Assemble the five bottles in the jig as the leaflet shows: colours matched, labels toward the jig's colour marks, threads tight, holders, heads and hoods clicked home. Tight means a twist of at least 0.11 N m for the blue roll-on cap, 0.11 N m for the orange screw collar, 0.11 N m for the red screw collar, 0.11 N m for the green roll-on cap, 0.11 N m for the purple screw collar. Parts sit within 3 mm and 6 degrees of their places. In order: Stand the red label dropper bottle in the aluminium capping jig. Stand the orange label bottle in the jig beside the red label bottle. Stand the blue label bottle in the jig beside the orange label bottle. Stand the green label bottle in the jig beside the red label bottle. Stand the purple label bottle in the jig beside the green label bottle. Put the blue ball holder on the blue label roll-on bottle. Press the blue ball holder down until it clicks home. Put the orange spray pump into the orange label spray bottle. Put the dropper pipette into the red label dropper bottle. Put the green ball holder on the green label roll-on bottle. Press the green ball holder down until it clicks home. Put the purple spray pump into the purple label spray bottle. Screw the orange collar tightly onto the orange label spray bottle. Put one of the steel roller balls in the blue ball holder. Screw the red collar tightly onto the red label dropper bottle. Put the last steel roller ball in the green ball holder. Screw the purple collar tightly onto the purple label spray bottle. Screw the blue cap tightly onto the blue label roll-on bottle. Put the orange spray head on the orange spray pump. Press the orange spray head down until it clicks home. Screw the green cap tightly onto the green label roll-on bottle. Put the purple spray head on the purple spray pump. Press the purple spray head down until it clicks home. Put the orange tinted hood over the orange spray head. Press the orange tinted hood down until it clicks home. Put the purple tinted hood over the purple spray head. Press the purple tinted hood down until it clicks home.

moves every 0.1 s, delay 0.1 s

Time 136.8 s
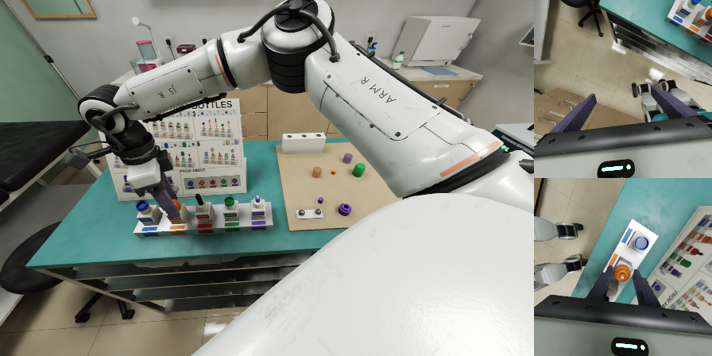C546 R438600321500600499456500590048e510513325 L400561239500600500581500559128e382521171 E464546

hold
R500500499
hold
R500500499
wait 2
R500493500
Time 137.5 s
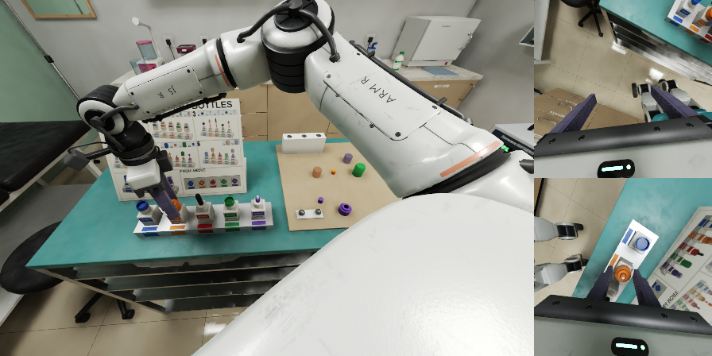C546 R438600321500600499456500590048e510513325 L400561239500600500581500559128e382521171 E464546

R501484500501500500500
R507472500
R516464501500500500487e518476500
R529466503
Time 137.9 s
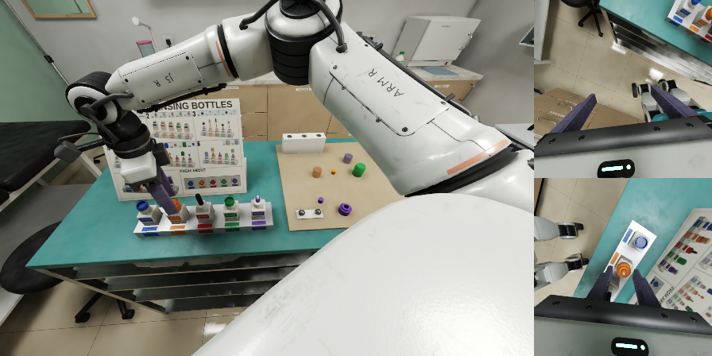C546 R440591321500600500456499590048e515506325 L400561239500600500581500559128e382521171 E464546

R540475503
R547486503
R550496503
R551502504
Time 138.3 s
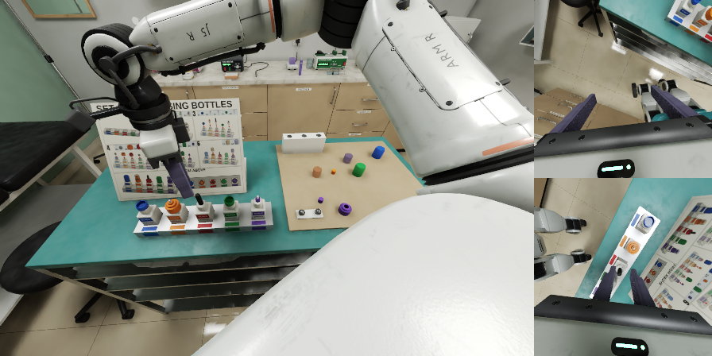C546 R458581322499600501456499590035e534499329 L400561239500600500581500559128e382521171 E464546

R551505504
R551507503
R551507504
R551507504
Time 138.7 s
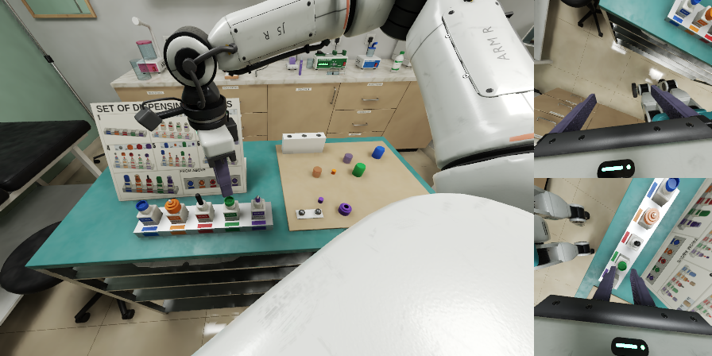C546 R483584324499600501456499590035e557500332 L400561239500600500581500559128e382521171 E464546

R550509504
R548515503
R546521503
R543526503
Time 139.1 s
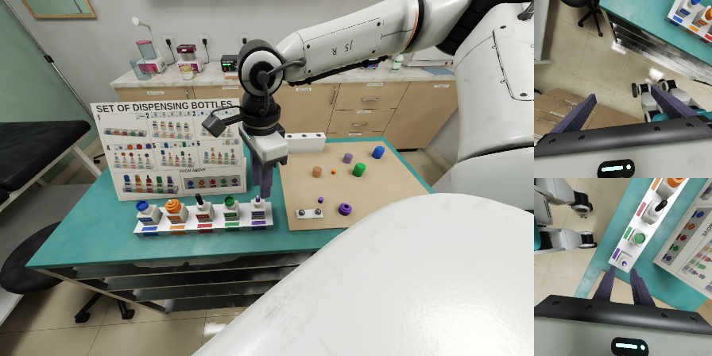C546 R504590326499600500456499590035e578507331 L400561239500600500581500559128e382521171 E464546

R541528503e540536494
R539529503e539544492
R537527503e538540486
R528520502e528527486
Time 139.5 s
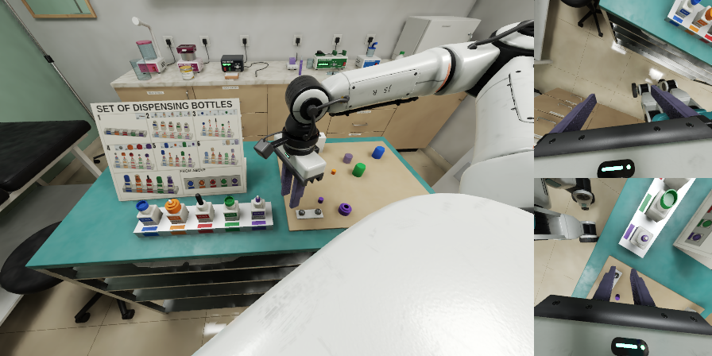C546 R520601327499600500456500590035e597525326 L400561239500600500581500559128e382521171 E464546

R517512501
R508505501
hold
R500500500
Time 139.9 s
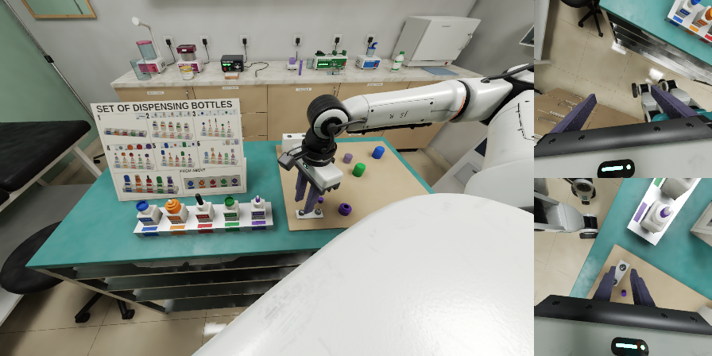C546 R526606327499600500456500590035e601529323 L400561239500600500581500559128e382521171 E464546

hold
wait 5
R500500501
hold
hold
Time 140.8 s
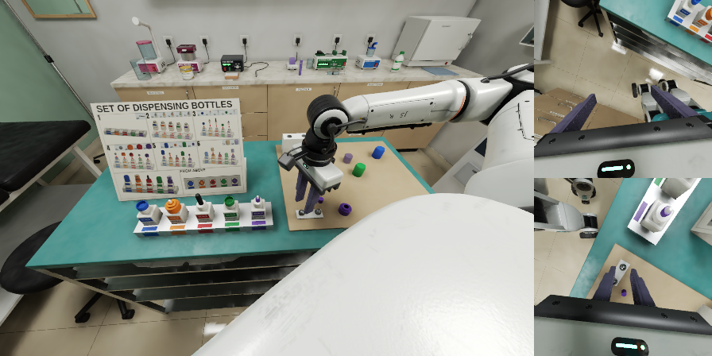C546 R526606327500600500456500590035e601529324 L400561239500600500581500559128e382521171 E464546

hold
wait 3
R500505500
R500511500500500499500
R500517500e496506504
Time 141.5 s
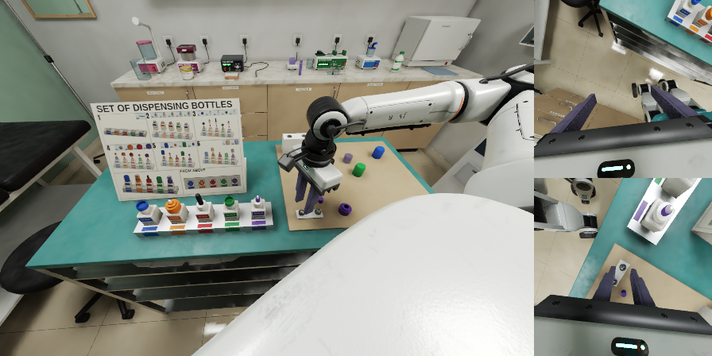C546 R526609328501600500456500590035e600529324 L400561239500600500581500559128e382521171 E464546

R500520500
R501517500
R500512500
hold
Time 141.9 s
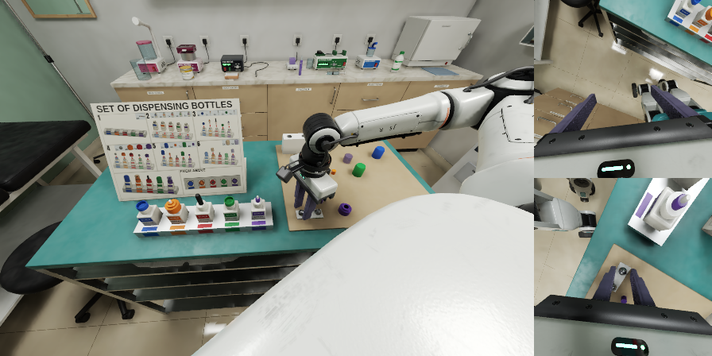C546 R526616327501600500456500590035e599531325 L400561239500600500581500559128e382521171 E464546

hold
R500500500
R500500500500500500481
hold
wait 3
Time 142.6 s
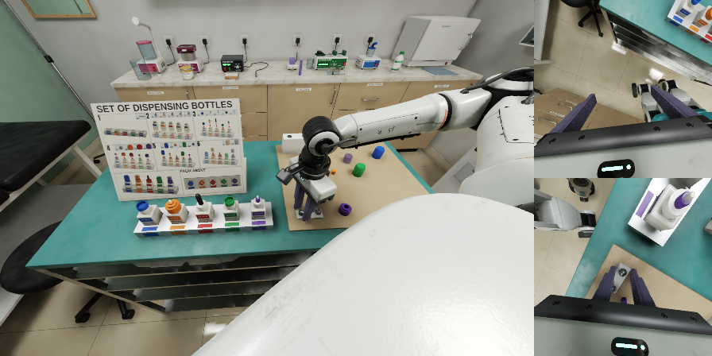C546 R526616328501600500456500590019e599531325 L400561239500600500581500559128e382521171 E464546

hold
hold
hold
R499493501500499500500
R495485503
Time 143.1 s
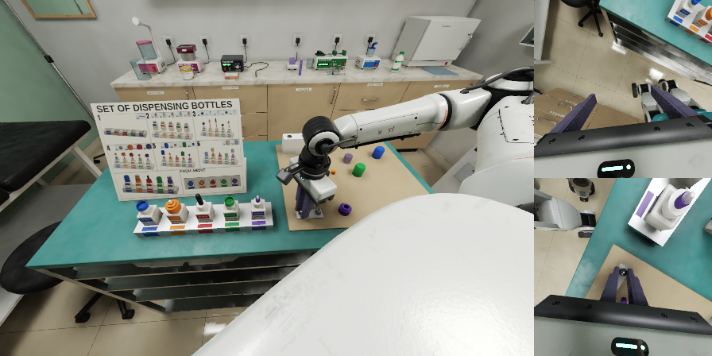C546 R526615328501600500456500590019e599531325 L400561239500600500581500559128e382521171 E464546

R484477509500498500500
R472473516500496500500
R463473518500494500500
R458475516500494500500e460478518
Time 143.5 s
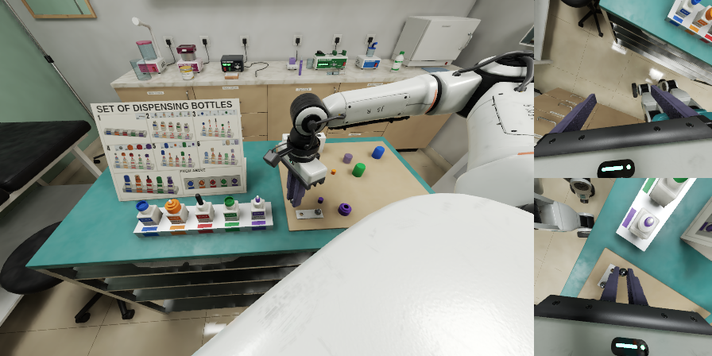C546 R515604333501600500451500587019e589525331 L400561239500600500581500559128e382521171 E464546

R456477513500494500500e458477515
R454479510500494501500
R452483506500493501500
R450488503500493501500
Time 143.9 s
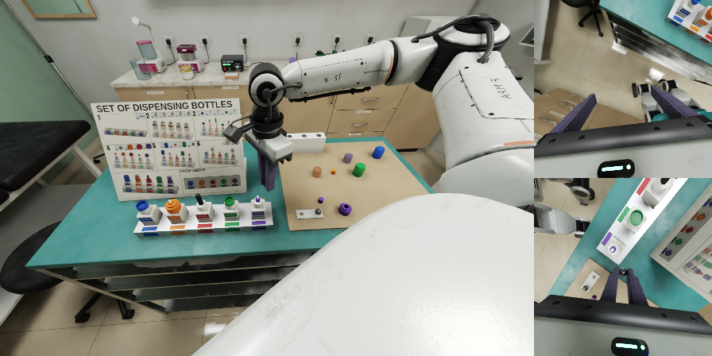C546 R492594338501600500441501581019e569516337 L400561239500600500581500559128e382521171 E464546

R449491500501493501500
R449492497501493501500
R450491494500493501500
R450491492500494500500
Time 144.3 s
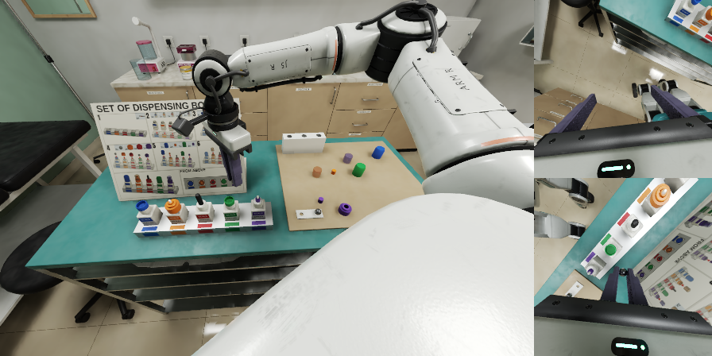C546 R472590336501600500434501575019e547514338 L400561239500600500581500559128e382521171 E464546

R450491491501494500500
R450492488500493501500
R451493486500493501500
R452494486501493501500
